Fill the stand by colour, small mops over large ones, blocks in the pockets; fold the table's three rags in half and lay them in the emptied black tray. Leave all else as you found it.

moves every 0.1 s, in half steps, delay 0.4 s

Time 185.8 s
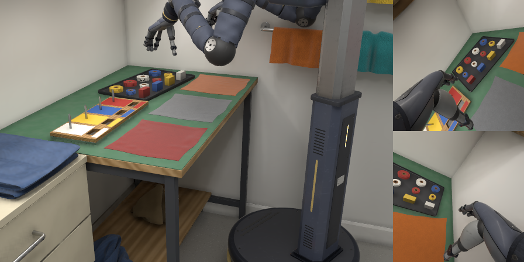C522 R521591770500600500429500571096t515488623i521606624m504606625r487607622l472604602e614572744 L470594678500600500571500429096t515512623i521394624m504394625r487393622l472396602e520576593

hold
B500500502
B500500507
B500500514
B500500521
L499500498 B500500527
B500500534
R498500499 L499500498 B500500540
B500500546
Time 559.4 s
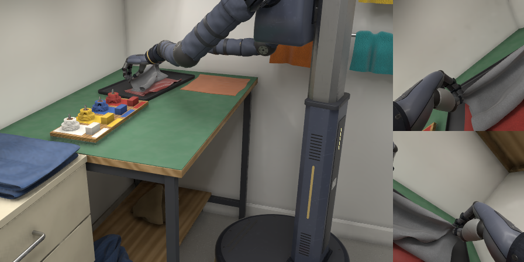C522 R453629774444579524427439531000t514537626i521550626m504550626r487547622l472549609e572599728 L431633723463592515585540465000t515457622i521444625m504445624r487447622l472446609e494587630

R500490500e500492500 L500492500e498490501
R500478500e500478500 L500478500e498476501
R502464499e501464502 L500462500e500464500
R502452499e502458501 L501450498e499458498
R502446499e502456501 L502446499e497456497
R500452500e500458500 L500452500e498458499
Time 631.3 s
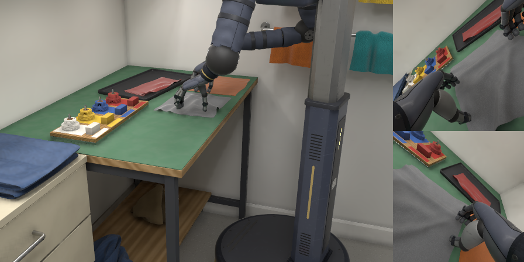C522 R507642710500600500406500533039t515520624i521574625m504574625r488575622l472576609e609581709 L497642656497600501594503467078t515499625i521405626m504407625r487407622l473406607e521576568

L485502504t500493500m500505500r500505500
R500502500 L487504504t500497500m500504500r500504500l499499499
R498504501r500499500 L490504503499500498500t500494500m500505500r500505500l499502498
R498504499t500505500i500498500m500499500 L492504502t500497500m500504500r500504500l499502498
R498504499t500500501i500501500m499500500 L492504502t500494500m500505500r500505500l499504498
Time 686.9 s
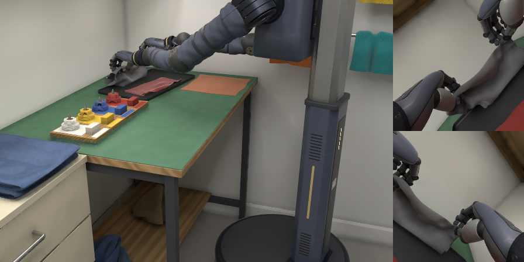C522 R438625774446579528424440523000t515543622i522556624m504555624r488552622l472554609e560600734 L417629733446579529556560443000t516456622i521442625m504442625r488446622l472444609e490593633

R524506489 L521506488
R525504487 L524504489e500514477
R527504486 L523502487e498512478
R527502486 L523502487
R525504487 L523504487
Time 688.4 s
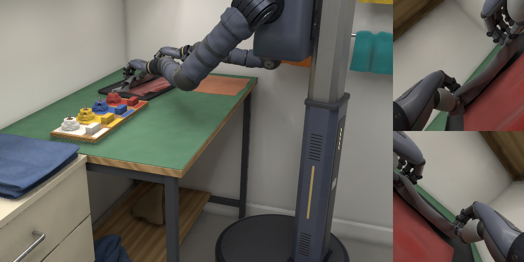C522 R457633764445579529424439522000t515543622i522556624m504555624r488552622l472554609e580615727 L432636725445578529556560443000t516456622i521442625m504442625r488446622l472444609e495605619

R516516491502500501500 L513510494501500502500
R516516491501500504500 L513510494501500504500
R514518492 L510510493
R512516492501500502500 L509510495501500502500
R509512495 L507506496
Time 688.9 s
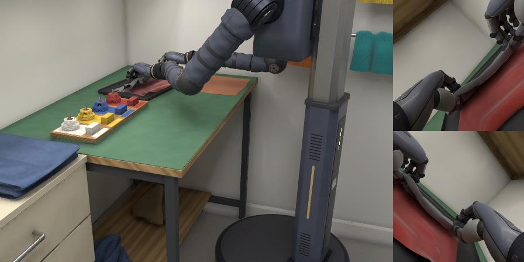C522 R461638762444578530425438522000t515543622i522556624m504555624r488552622l472554609e584617724 L435639723444577530555562444000t516456622i521442625m504442625r488446622l472444609e497607617

hold
hold
hold
hold
Rt501505498i499495499
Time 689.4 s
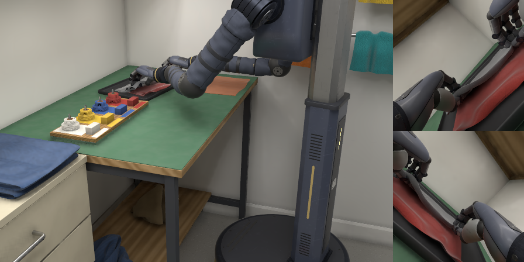C522 R465642760443576530426436521000t515543622i522556624m504555624r488552622l472554609e587619720 L438642722442576530554563444000t516456622i521442625m504442625r488446622l472444609e499609616

R498498501i499496499 L499498502
R496496501t501501499i499498499m500501500r500502500l500502500 L497496503t500497499i500504499m500502499r500499500l500499500
R494496502t501494501i500503500m500505501r500507500l500506500 L497496503t499506501i500499500m500498500r500494500l500494500
R496496501t500489502i500506501m500508501r500509500l501507500 L497496503t499512503i500496501m500495501r500492500l500492500
R496496501t500489502i500506501r500509500l500507500 L497496503t499512502r500493500l500493500
R496494501t500491502i500507501m500506501r500508500l500508500 L497496503t500510501i500494500m500494500r500494500l500494500
R494494502i500504500 L497494503t500505500i500497500m500497500l500497500
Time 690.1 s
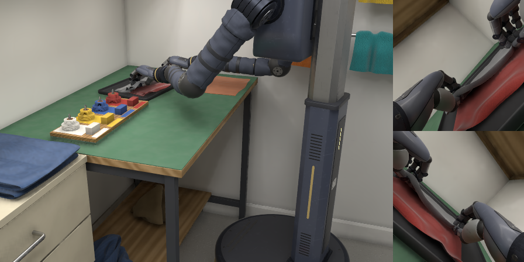C522 R464642761443576530426436521000t515542622i521556624m504555624r488553622l472555609e587619720 L438641722442576530554563444000t516457622i521442625m504442625r488445622l472443609e499609616

R494494500t500494500i500505500m500505500r500505500l500507500 L497494505t500506500i500495500m500495500r500494500l500495500
R496496499t500497500i500502500m500503500r500502500l500503500 L497496505t500504500r500496500
R496496501t500495500i500505500m500505500r500505500l500505500 L497496503t500505500i500495500m500495500r500495500l500494500
R498496501t500496500 L498496501
R505496496 L506496498e494500493
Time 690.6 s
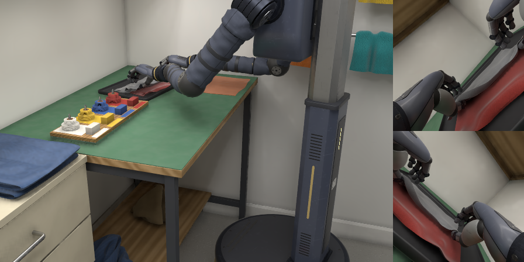C522 R463640761443576530426436521020t515529625i521565625m504565626r488566621l472567609e586619721 L437640723442576530554563444021t515471624i521435625m504435625r488435622l472433609e498608617

R514496492 L514496492i500499500e496504487
R520496490 L520496488t500501500
R524494489 L525496487
R525494487 L525494487
R525492487 L526492489
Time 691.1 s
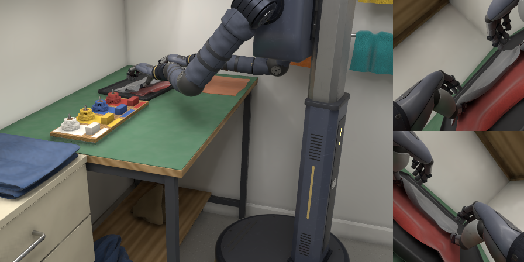C522 R463639761443576530426436521032t515523624i521570625m504570626r488571622l472573609e585619721 L437639724442576530554563444031t515476624i521430625m504430625r488429622l472427609e497608617

R525492487 L526490489
R523486487 L523486487
R521480488 L521482488
R518476491 L516478491
R511474495e513496511 L513474494
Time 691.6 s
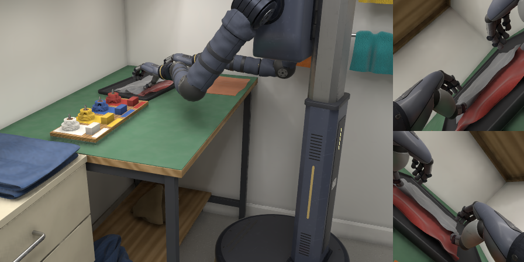C522 R470637757443576530426436521032t515523624i521570625m504570626r488571622l472573609e593621719 L445637720442576530554563444032t515477624i521430625m504430625r488429622l472427609e499611612

R507474496 L509474495
R505478496 L505478496
R505482496 L503480497
R505484496 L503484497
R504486499 L504488499e493496498
